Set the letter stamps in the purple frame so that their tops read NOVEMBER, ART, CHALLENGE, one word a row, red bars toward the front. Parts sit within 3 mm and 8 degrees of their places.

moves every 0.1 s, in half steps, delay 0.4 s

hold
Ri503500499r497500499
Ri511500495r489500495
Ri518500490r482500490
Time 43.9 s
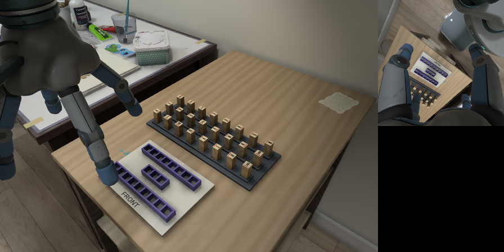C540 R457563322500600500436500577161t500407658i593500658m500593658r407500658e424507259

Ri523500486r477500486
Ri515500490r485500490
Ri514500490r486500490
Ri509500492r491500492
hold
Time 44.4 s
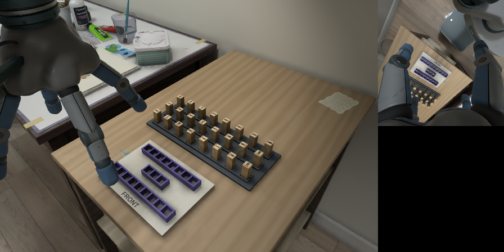C540 R457563322500600500436500577161t500407658i606500652m500593658r394500652e424507259

Rt500501500m500499500
R500500500500506500500t500512500i501500499m500488500r499500499
R500500500500518500500
R500500500500538500500t500511499m500489499
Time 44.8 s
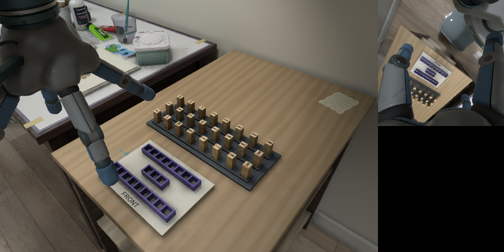C540 R457563322500600500436500577161t500407658i622500640m500593658r378500640e424507259

R500500500500558500500t500511499m500490499
R500500500500570500500t500512500m500489500
R500500500500574500500t500512500m500488500
R500498500500566500500t500513500m500488500
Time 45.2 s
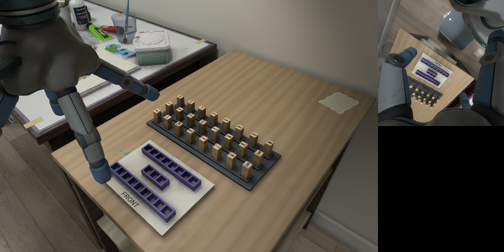C540 R457563322500600500443500582146t500418658i624500638m500583658r376500638e424507259

R500498500500548500500t500512500m500488500
R500500500500528500500t500512500m500488500
Rt500512500m500488500
Rt500512500m500488500
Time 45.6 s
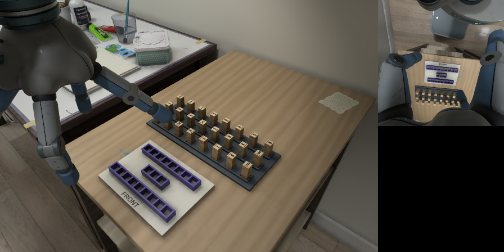C540 R457563322500600500491500600119t500432657i624500638m500570658r376500638e424507258

Rt500512500m500488500
R500500500500500500500t500512500m500488500
Rt500512500m500488500
Rt500512500m500488500
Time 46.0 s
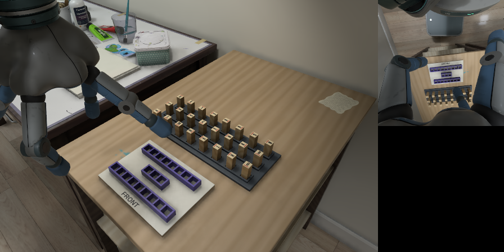C540 R457563322500600500509500600090t500448657i624500638m500556658r376500638e424508258

Rt500512500m500487500 B501500502
Rt500512500m500487500 B507500513
Rt500511500m500487500 B515500529
R501500504t500505500m500487500 B520501541
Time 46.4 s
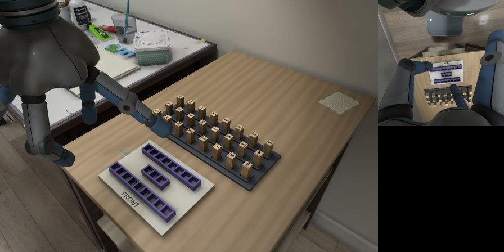C540 R457563322500600500509500600061t500463657i624500638m500542658r376500638e424508258

Rt500504500m500494500 B519501539
Rt500501500 B513500525
Rt500505498i499500501m500495497r501500501
Rt500502499m500495498
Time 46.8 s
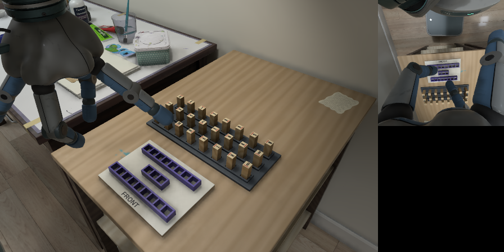C540 R458563329500600500503500600031t500477658i624500638m500527658r376500638e427508262

R499500498t500505498i497500503m500490496r503500503
Rt500507497i494500505m500487495r506500505
Rt500508496i493500506m500488494r507500506
Rt500496502i503500497m500507503r497500497
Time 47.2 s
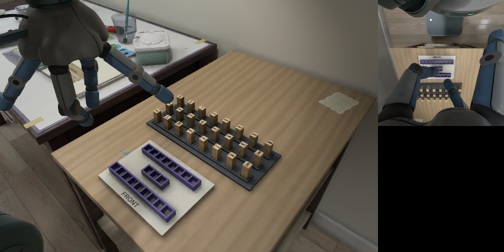C540 R457563337500600500497500600021t500481657i624500638m500521657r376500638e432508270

hold
hold
hold
R508500512
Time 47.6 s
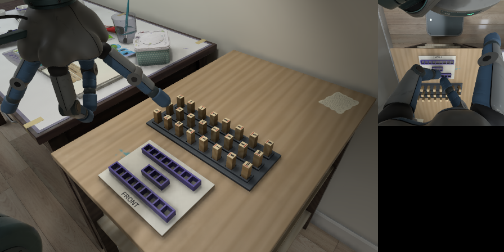C540 R457563337500600500497500600002t500488653i618500643m500508651r382500643e432508270

R520500528
R538502554
R552502573
R559512583
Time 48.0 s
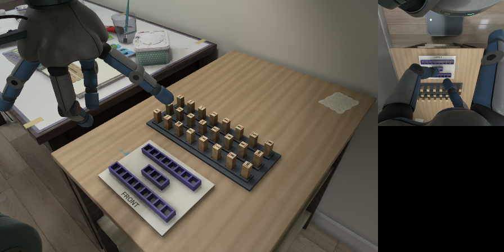C540 R457563337500600500497500600021t500480657i624500638m500520657r376500638e432508270

R559524585
R559536585
R559548585
R559558585
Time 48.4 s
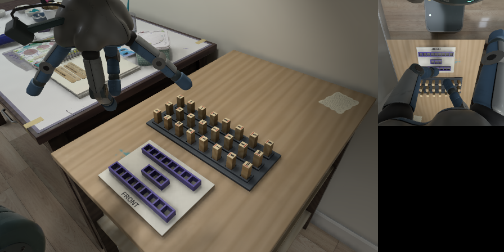C540 R466563349500600500497500600021t500480657i624500638m500520657r376500638e435506281

R559566585
R560572587
R560576587
R559576585
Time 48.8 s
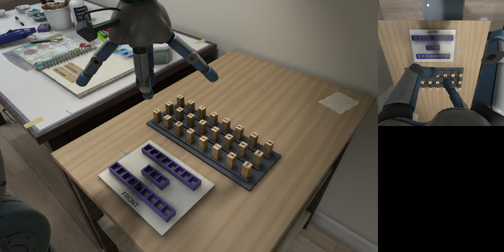C540 R478572366499600499497501600021t500480657i624500638m500520657r376500638e444508301

R559572583
R552560573
R542548559
R525530538
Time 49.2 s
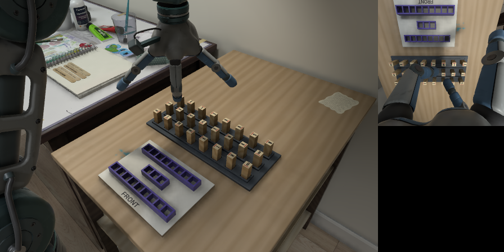C540 R491587384499600499497501600021t500480657i624500638m500520657r376500638e453515321

R515516523
R507504510
hold
hold
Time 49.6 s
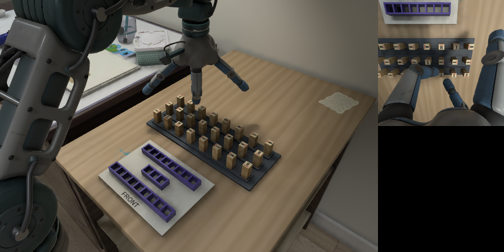C540 R501599398499600499497501600021t500480657i624500638m500520657r376500638e461526338

hold
R512506513
R525512528
R535520542
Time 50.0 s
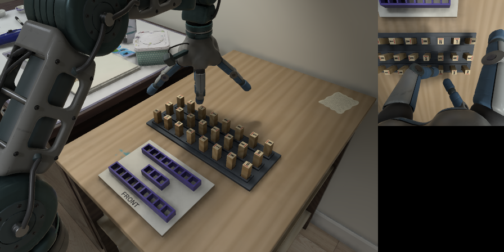C540 R502600400500600500497500600021t500480657i624500638m500520657r376500638e462528341

R538520545
R529516535
R517510522
hold
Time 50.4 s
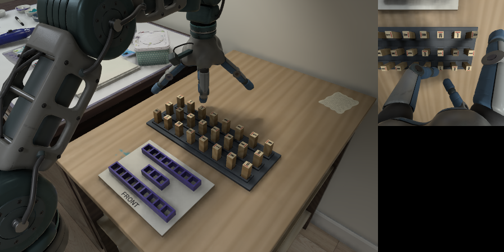C540 R506602404500600500497500600021t500480657i624500638m500520657r376500638e464531344

hold
hold
R509502489500490500500
R520504474500478500500
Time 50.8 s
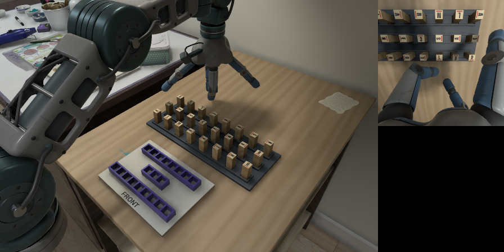C540 R511604410500600500497500600021t500480657i624500638m500520657r376500638e467540353

R535504448500458500500
R548500428500442500500e525490441
R555500416500434500500
R556500418500434500500
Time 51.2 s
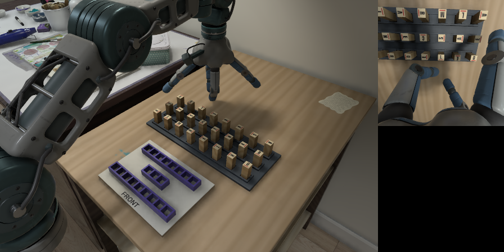C540 R512605409500600500492500600021t500480657i624500638m500520657r376500638e467541353

R545498431500442500500
R534500445500454500500
R525504462500470500500
R515506479500482500500
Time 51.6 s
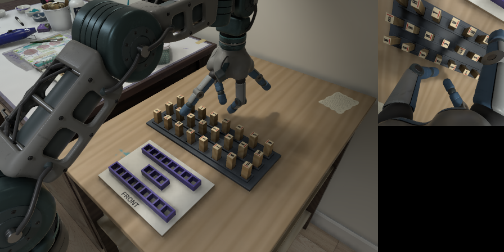C540 R522605394500600500452500588021t500480657i624500638m500520657r376500638e473538343

R506506492
hold
hold
hold
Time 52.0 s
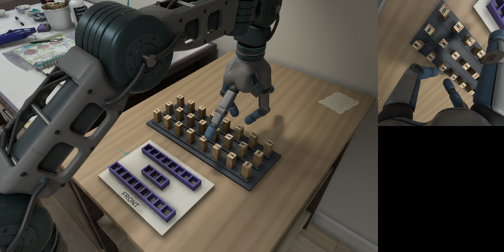C540 R529606384500600500428500569021t500480657i624500638m500520657r376500638e477537334

R492512494
R488522487
R490526486
R494524493
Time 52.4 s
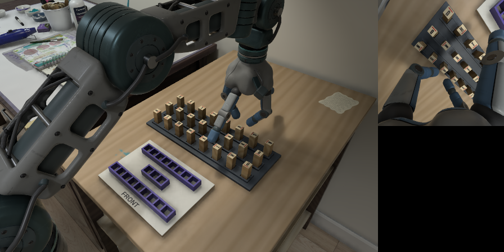C540 R530606383500600500427500568021t500480657i624500638m500520657r376500638e477537333

R498514499
hold
hold
hold
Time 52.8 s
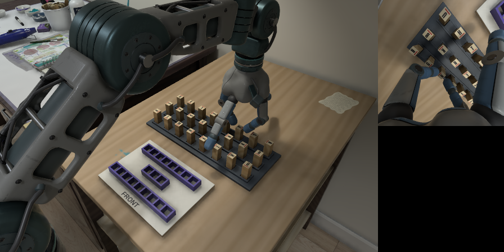C540 R528610381500600500427500568021t500480657i624500638m500520657r376500638e476536331

Rt500504500m500496500
hold
Rt500505500
Rt500505500m500496500
Rt500501500m500499500
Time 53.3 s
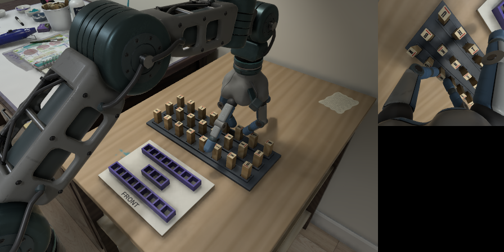C540 R528612381500600500427500568021t500480657i624500638m500520657r376500638e476536331

Rt500503498i498500502m500493497r502500502
R500502500t500506496i494500505m500487493r506500505
Rt500509495i493500506m500485492r507500506
R500498500i493500505r507500505
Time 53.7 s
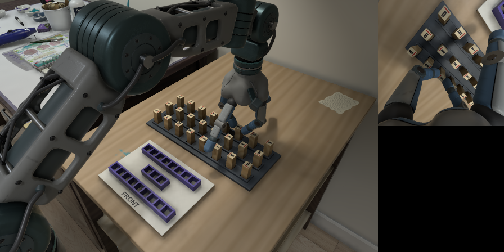C540 R528611381500600500427500568014t500485658i624500638m500517657r376500638e476536331

R500490500i493500505m500486493r507500505
R500478500t500509496i493500505r507500505
R500452500i493500505r507500505
R498432499500502500500i493500505r507500505
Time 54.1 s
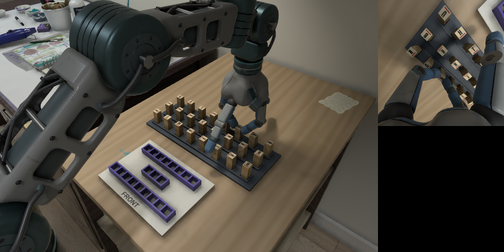C540 R528612381500600500427500568011t500485657i620500642m500516657r380500642e476536331

R491436490500512500500i493500504r507500504
R481456478498526501500i493500504r507500504e485478477
R468478459498550501500i492500504r508500504e473464456
R454492442500570500500
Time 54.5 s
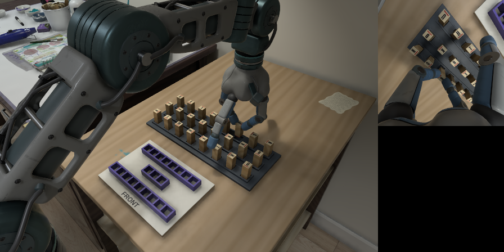C540 R528607381500600500427500568011t500486657i612500647m500516657r388500647e476535331

R445498432501580502500i495500503r505500503
R443500431501582502500
R444500433501584502500i497500502r503500502
R444498433499584502500
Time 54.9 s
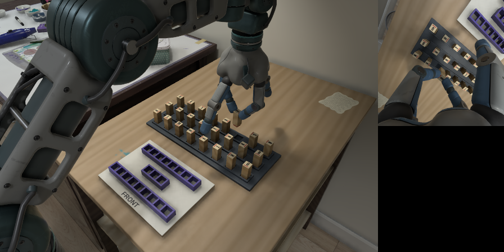C540 R524597376501600500442500581011t500486657i604500652m500516657r396500652e472529326

R445498432499582502500
R448500434501580502500
R453500443501570502500
R462500455499556502500
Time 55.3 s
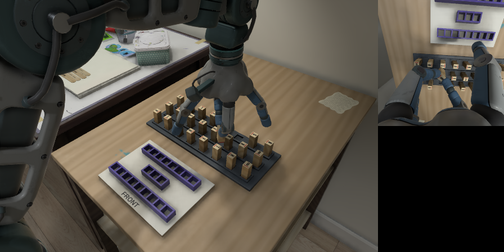C540 R512597362501600501498500600011t500486657i599500655m500516657r401500655e462517311

R475504472499538502500
R487512483499522502500
R494524493
R499534498
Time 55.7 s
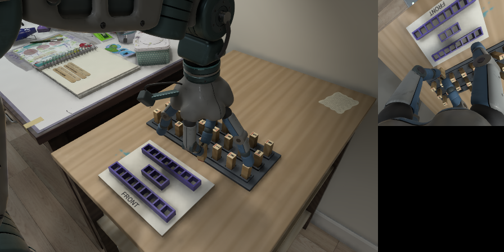C540 R501597348501600501553499585011t500486657i598500656m500516657r402500656e452510299

R500532500
R500524500
R500514500
hold
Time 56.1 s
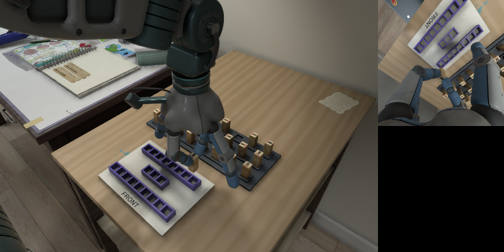C540 R498599344500600500568500573011t500486657i598500656m500516657r402500656e450509296

hold
hold
R500502500
R500506500
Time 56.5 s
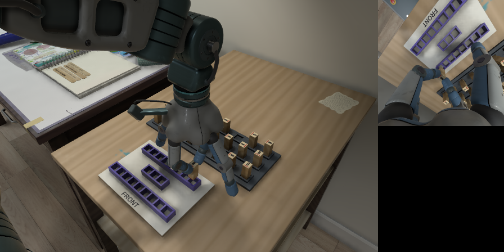C540 R498605344500600500568500573011t500486657i597500656m500516657r402500656e452510297

R500510500
R500510500
R500510500
R500512500
R500512500
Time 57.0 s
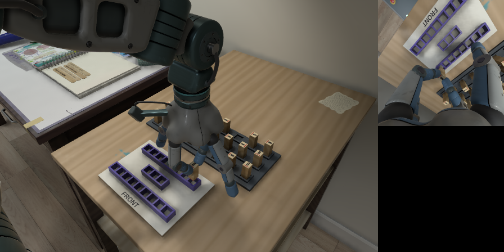C540 R498605344500600500568500573011t500486657i597500656m500516657r402500656e452510297

R500512500
R500512500e505506496
R500512500
R500510500
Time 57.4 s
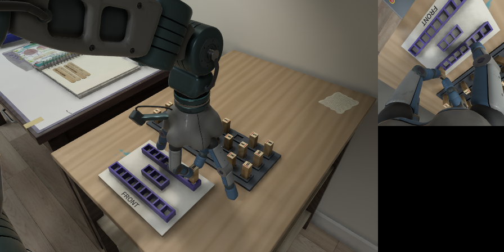C540 R498608344500600500568500573011t500486657i597500656m500516657r402500656e453510298

R498508501
hold
hold
hold
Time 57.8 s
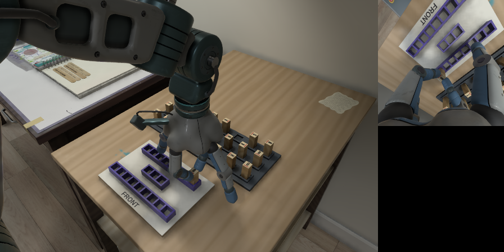C540 R498610344500600500568500573011t500486657i597500656m500516657r402500656e454511298

Rt500507497m500489495
Rt500502499m500496498
Rt500499500m500501500
Rt500497500m500503500
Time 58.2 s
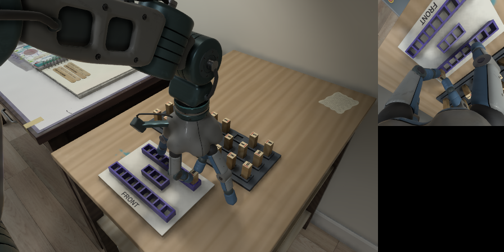C540 R498611344500600500568500573011t500486657i597500656m500516657r402500656e454512298

Rt500497500m500503500
hold
Rt500498500i506500497m500501500r494500497
Rt500498500i515500491r485500491
Ri517500490m500501500r482500490
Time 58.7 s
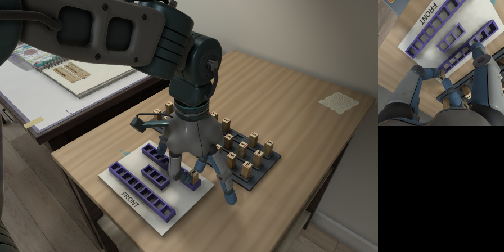C540 R497611344500600500568500573016t500483657i597500656m500518657r402500656e454512298

R500490500i517500489r483500489
R501476502500502500500i513500490r487500490
R504468513500512500500i509500492r492500493
R508468529500528500500r495500495
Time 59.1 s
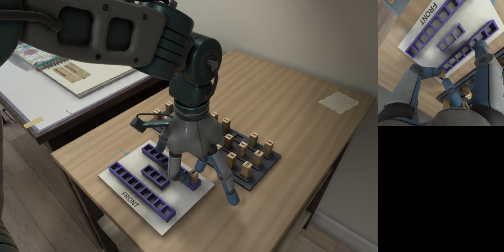C540 R497611344500600500568500573020t500481657i606500651m500519657r394500651e454512298

R516480556500550500500i503500497r497500497
R520492577500570500500
R524500591500580500500
R524502591499584498500
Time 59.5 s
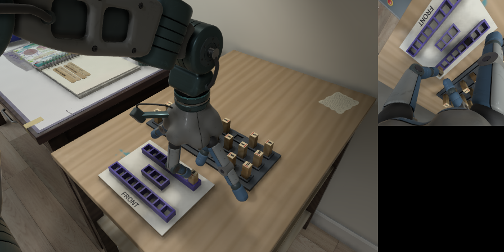C540 R498606346500600500572500569021t500480657i622500640m500520657r378500640e453511298

R523500589499584498500
R523500589502582499500
R523500589502582499500
R523502587501580498500
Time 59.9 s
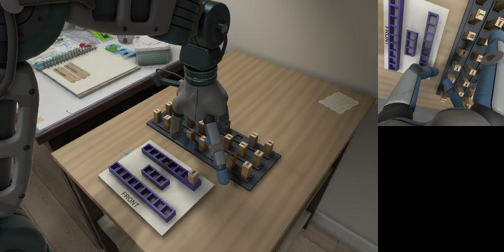C540 R502604362499600500597501524021t500480657i624500638m500520657r376500638e457514310

R518500578499570498500
R515500560499556498500e514534550
R511506538501536498500
R507512523502520499500
